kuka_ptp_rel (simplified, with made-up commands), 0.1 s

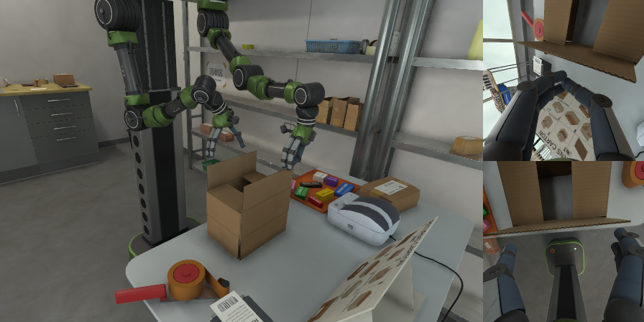R joints -16 3 117 35 -96 115, 487 -50 311, 19 0 -98, -2 -100 0, 126, tips 0 -82 141, 12 81 142, -12 81 143. L joints -12 51 43 -4 -95 -76, 728 5 313, 2 -59 -81, -3 81 -59, 0, tips 0 5 145, 12 -4 147, -12 -4 147. Torso joints 719. Base. Camera 1181 -697 666, -64 67 -39, 71 70 4

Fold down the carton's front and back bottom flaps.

R: PTP_REL {A1 0.02, A2 -0.04, A3 0.08, A4 0.01, A5 -0.04, A6 0.01}
L: SET_thumb({thumb_x 0.0, thumb_y -1.0, thumb_z -0.2})
L: SET_index({index_x 0.0, index_y 1.1, index_z -0.9})
L: SET_middle({middle_x 0.0, middle_y 0.9, middle_z -0.8})
